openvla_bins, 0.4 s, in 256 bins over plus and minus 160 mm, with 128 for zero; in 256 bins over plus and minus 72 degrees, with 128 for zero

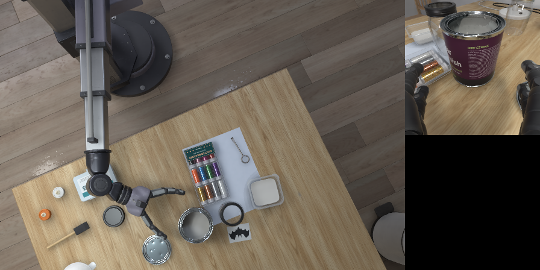R -102 251 1318, 86 40 31, -38 92 -14, 126, tips 18 -74 146, 18 74 147, -18 74 147, -18 -74 147. Camera 2164, -1 -15 -99

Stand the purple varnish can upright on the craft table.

108 120 129 128 128 128 255 128 128 128 128 128 128 128 128 128 128 128 128
